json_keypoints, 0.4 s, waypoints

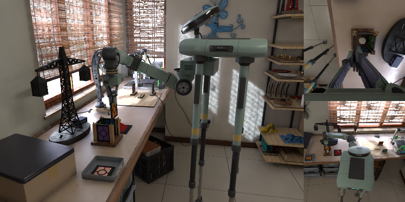R 475 459 1012, -1 0 -100, 98 20 -1, 5. Base. Camera -182 1475 1370, 38 -88 -29, -92 -39 -1
{"arm": {"points": [475.6, 459.1, 1132.4, 462.6, 456.3, 1012.5, 487.0, 461.1, 1012.3]}, "base": [0.0, 0.0, 0.000]}

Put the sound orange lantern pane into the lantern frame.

{"arm": {"points": [474.1, 460.3, 1124.4, 464.2, 458.6, 1004.4, 483.8, 462.5, 1004.4]}, "base": [-0.5, -0.2, 0.000]}
